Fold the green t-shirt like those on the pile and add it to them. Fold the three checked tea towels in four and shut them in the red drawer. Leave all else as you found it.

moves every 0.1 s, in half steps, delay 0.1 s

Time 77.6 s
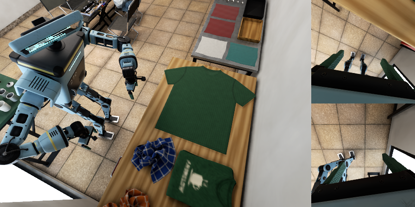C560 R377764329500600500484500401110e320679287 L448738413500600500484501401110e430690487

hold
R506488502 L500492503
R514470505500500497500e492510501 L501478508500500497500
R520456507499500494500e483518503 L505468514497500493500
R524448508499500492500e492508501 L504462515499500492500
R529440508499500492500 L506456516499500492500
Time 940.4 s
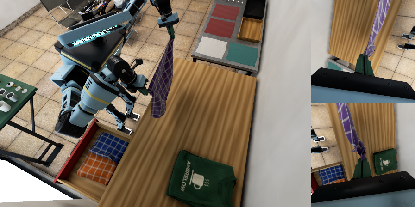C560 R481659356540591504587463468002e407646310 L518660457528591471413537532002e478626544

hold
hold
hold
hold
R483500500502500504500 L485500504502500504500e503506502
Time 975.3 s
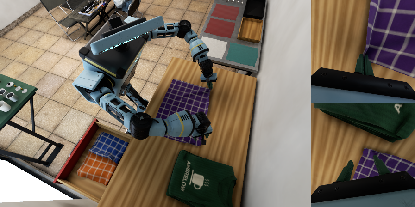C560 R559739324517598490404514478060e476666317 L595758432532591472415540534002e539678508

hold
hold
R500510500502508501496 L500500500
R499520502505516504491
R496526502505522506500
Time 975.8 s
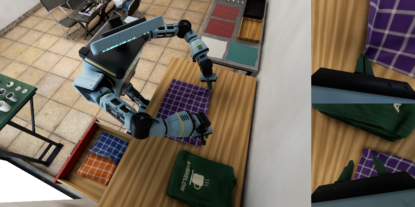C560 R559740325516598490403514482051e476667317 L594758432532591472415540534002e539678508

R497528500505526506494
R498532503506528505500
R496536502508530506494
R496536502508532506500
R496536502507532507495
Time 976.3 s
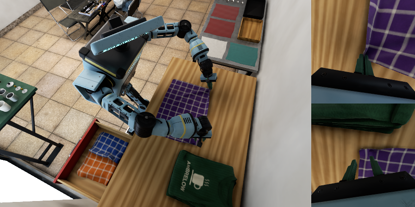C560 R558749325507600494401508509039e479673321 L594758432532591472415540534002e539678508

R498532503507528507500
R498530503506526505496
R498526503505524504500
R499520502505518504500
R499512502503510502500
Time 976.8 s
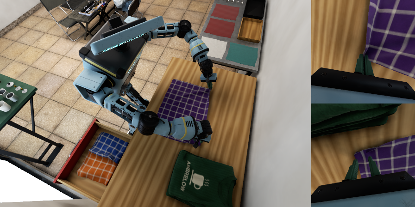C560 R557757326501600499406501534030e482680326 L594758432532591472415540534002e539678508

hold
hold
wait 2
R501500498
R502500497
hold
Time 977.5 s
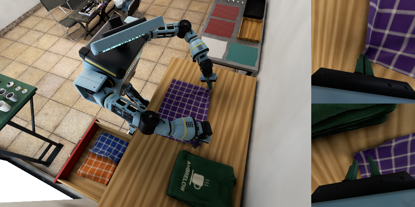C560 R557758326500600500407500537030e483682327 L594758432532591472415540534002e539678508

hold
hold
R497510500
R496522499
R494528498
R496524499
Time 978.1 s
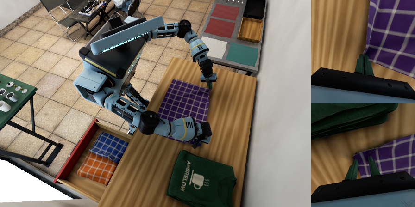C560 R557760326500600500407500537030e483683327 L594758432532591472415540534002e539678508

R497514498
hold
hold
hold
R497506500500500503496e502496504
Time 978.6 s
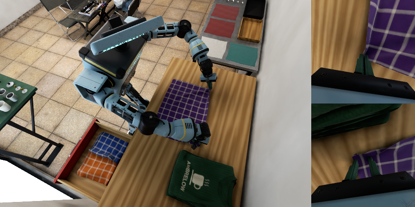C560 R556763325501600500407501537030e483684327 L594758432532591472415540534002e539678508

R494506501500500503490e502496501
R494508501500500500495
R494508501500500500497
hold
R494508501500500503494
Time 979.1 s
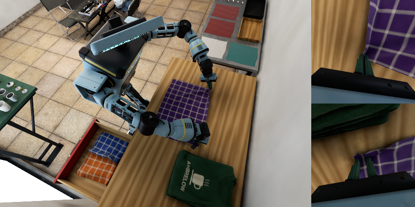C560 R556763326501600499407501537018e482683327 L594758432532591472415540534002e539678508

hold
R493508503502500501497
hold
R493508500502500501497
R492508501
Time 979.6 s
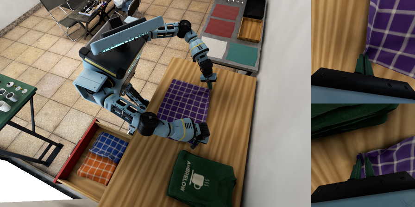C560 R555763326501600500407501537009e482683326 L594758432532591472415540534002e539678508

R493508503500500503497
R494508501
R494508501
R492508501
hold
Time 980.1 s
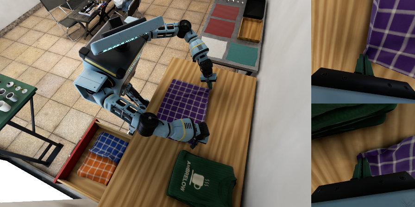C560 R555763326501600500407501536003e482683325 L594758432532591472415540534002e539678508

hold
hold
hold
R494498501498500499500 L500494500
R494488501498500496500 L500486500502500501500
R496478499497500493500 L502482501
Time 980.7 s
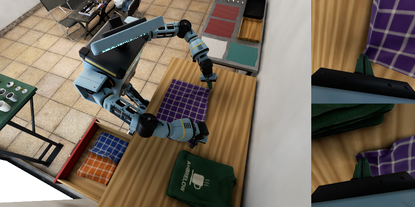C560 R554762327501600499407502536002e481682324 L594757432532591472415540534002e539678508

R497472500497500493495 L502482501500500503500
R493466503497500493500 L500474503502500504500
R489460505497500490500 L500466503502500504500
R490468503499500492500e480466476 L500470500501500506500
R494486501
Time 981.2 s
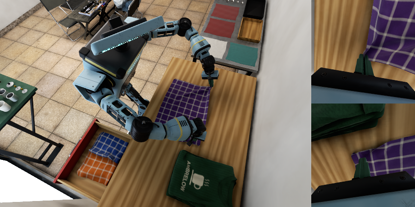C560 R552753327509599496407510536000e476675316 L594750433529592474414537534002e539675509

hold
hold
hold
hold
hold
